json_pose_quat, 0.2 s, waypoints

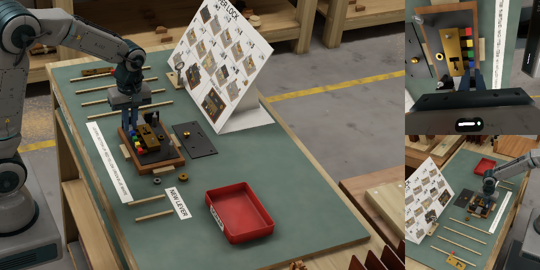R 435 84 961, 0 -1 -100, -100 4 0, 11. Base. Camera -87 -1337 2104, 37 70 -61, 90 -43 6
{"arm": {"position": [0.435, 0.084, 0.961], "rotation": [0.001, 0.693, -0.721, 0.003], "gripper": 0.011}, "base": [0.000, 0.000, 0.000]}

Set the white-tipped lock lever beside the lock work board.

{"arm": {"position": [0.435, 0.085, 0.972], "gripper": 0.000}}
